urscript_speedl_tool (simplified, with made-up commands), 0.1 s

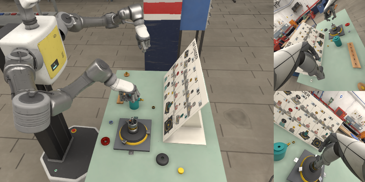R -66 718 742, 7 100 1, 99 -7 -13, 5, tips 17 35 122, 18 67 123, 6 47 80, -11 43 71. L 2 676 1146, 0 100 0, -42 0 91, 14, tips 16 -29 122, 18 -72 124, 7 -47 80, -11 -43 72. Base. Camera 910, -3 66 75, 100 4 0

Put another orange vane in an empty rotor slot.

right: speedl(in_tool([0.210, -0.082, 0.064, 0.06, -0.03, -0.08]), a=5)
right: rq_move(240)
right: set_thumb([0.002, -0.010, 0.000])
right: set_index([0.000, 0.000, 0.000])
right: set_middle([0.000, 0.000, 0.000])
right: set_ring([0.000, 0.000, 0.000])
left: speedl(in_tool([-0.005, 0.002, 0.003, 0.00, 0.00, 0.00]), a=5)
left: rq_move(221)
left: set_thumb([0.000, 0.000, 0.000])
left: set_index([0.000, 0.000, 0.000])
left: set_middle([0.000, 0.000, 0.000])
left: set_ring([0.000, 0.000, 0.000])
set_base([0.000, 0.000, 0.00])
